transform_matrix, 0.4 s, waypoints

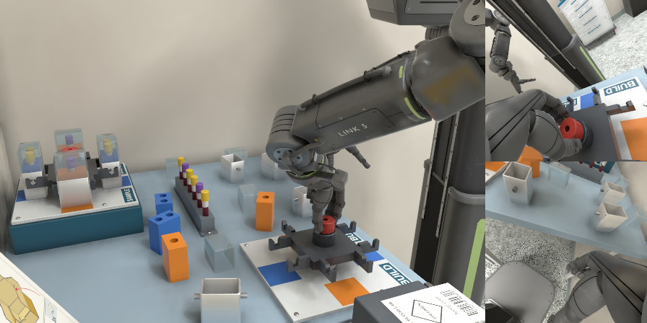R 119 -128 838, -39 22 -90, 92 1 -39, 81, tips 13 -10 103, 18 89 104, 3 90 105, -11 90 102, -24 88 86. L 247 271 910, 2 -2 -100, 64 77 0, 24, tips 13 -19 104, 19 -56 105, 4 -56 105, -8 -34 51, -18 -33 45. Base. Camera 383 956 1287, 1 -93 -36, -100 -1 0
right matrix: 0.079 0.919 -0.386 0.119 0.976 0.008 0.219 -0.128 0.204 -0.394 -0.896 0.838; gripper: 0.081; thumb: 0.013 -0.010 0.103; index: 0.018 0.089 0.104; middle: 0.003 0.090 0.105; ring: -0.011 0.090 0.102; little: -0.024 0.088 0.086
left matrix: -0.771 0.636 0.015 0.247 0.636 0.772 -0.015 0.271 -0.021 -0.002 -1.000 0.910; gripper: 0.024; thumb: 0.013 -0.019 0.104; index: 0.019 -0.056 0.105; middle: 0.004 -0.056 0.105; ring: -0.008 -0.034 0.051; little: -0.018 -0.033 0.045
base: 0.000 0.000 0.000

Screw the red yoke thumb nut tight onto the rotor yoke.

right matrix: 0.079 0.920 -0.385 0.119 0.976 0.008 0.219 -0.128 0.204 -0.393 -0.897 0.838
left matrix: -0.042 0.999 0.014 0.250 0.999 0.043 -0.027 0.267 -0.027 0.013 -1.000 0.911; gripper: 0.009; thumb: 0.014 -0.041 0.097; index: 0.018 -0.045 0.102; middle: 0.004 -0.047 0.101; ring: -0.008 -0.035 0.048; little: -0.018 -0.034 0.043
